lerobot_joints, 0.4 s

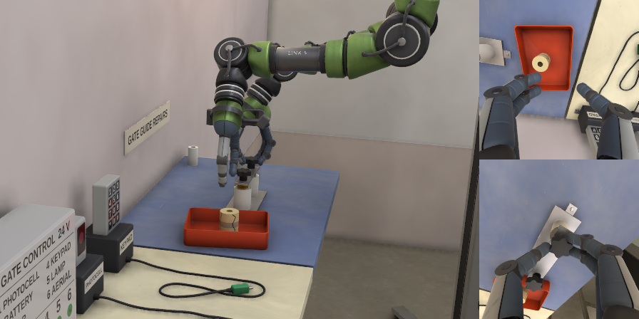R joints -23 -1 77 14 -37 159, 465 -40 101, 0 0 -100, -81 -58 0, 25, tips 0 -21 144, 12 20 146, -12 21 146. L joints -3 2 83 -40 -90 -81, 465 271 153, 0 0 -100, -7 100 0, 55, tips 0 37 145, 12 -35 146, -12 -35 147. Torso joints 838. Base. Camera 160 1812 633, 17 -95 -27, -98 -19 4
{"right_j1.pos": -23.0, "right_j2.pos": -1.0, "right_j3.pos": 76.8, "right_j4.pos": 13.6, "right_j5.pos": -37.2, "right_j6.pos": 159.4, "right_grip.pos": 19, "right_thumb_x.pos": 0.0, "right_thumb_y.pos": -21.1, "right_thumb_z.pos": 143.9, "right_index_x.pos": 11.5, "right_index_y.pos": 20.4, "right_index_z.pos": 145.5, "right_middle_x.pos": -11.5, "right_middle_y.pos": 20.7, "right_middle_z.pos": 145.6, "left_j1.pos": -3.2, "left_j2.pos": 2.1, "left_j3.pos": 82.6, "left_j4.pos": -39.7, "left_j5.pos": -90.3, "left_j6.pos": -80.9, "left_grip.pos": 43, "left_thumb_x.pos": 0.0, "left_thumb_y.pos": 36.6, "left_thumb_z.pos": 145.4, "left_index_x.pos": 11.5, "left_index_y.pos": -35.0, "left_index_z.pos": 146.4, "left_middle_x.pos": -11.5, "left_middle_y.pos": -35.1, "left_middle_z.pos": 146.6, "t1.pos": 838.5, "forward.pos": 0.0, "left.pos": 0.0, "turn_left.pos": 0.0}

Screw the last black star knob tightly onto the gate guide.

{"right_j1.pos": -21.1, "right_j2.pos": -0.3, "right_j3.pos": 76.0, "right_j4.pos": 24.3, "right_j5.pos": -40.9, "right_j6.pos": 141.8, "right_grip.pos": 29, "right_thumb_x.pos": 0.0, "right_thumb_y.pos": -28.0, "right_thumb_z.pos": 144.6, "right_index_x.pos": 11.5, "right_index_y.pos": 27.5, "right_index_z.pos": 146.0, "right_middle_x.pos": -11.5, "right_middle_y.pos": 27.7, "right_middle_z.pos": 146.0, "left_j1.pos": -3.2, "left_j2.pos": 2.1, "left_j3.pos": 82.5, "left_j4.pos": -39.7, "left_j5.pos": -90.3, "left_j6.pos": -80.9, "left_grip.pos": 44, "left_thumb_x.pos": 0.0, "left_thumb_y.pos": 36.5, "left_thumb_z.pos": 145.4, "left_index_x.pos": 11.5, "left_index_y.pos": -34.7, "left_index_z.pos": 146.5, "left_middle_x.pos": -11.5, "left_middle_y.pos": -35.1, "left_middle_z.pos": 146.8, "t1.pos": 838.6, "forward.pos": 0.0, "left.pos": 0.2, "turn_left.pos": 0.0}
